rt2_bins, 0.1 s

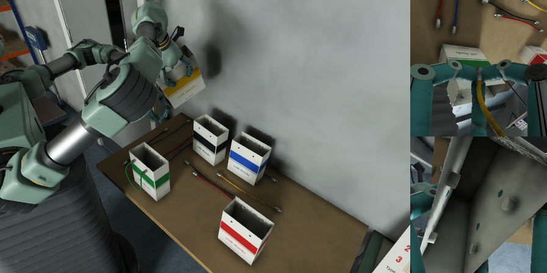R 564 2 1340, 42 20 -89, 2 -98 -22, 64, tips 0 -50 146, 31 18 145, -26 22 145. L 512 81 1098, 10 -47 -88, 92 -29 25, 7, tips 0 12 132, 9 -6 132, -9 -5 132. Base. Camera 227 -730 1801, 40 62 -68, 87 -49 6

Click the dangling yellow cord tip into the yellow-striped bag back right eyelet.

0 128 128 128 128 128 128 167 128 128 128 128 128 128 128 128 128 130 141 139 122 117 113 255 128 128 128 128 128 128 128 128 128 128 128 128
